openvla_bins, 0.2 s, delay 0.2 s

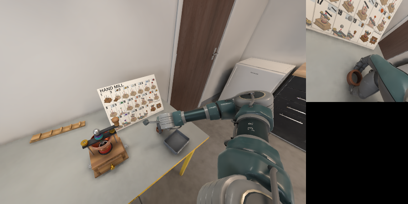R 45 181 690, 0 79 61, -6 -61 79, 42, tips 15 19 124, 24 75 125, 6 75 125, -10 40 65, -21 39 59. Base. Camera 583, 0 -79 -61

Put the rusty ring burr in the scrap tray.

128 124 125 128 128 128 64 128 129 129 128 127 128 128 127 128 128 128 126 128 129 127 128 128 128
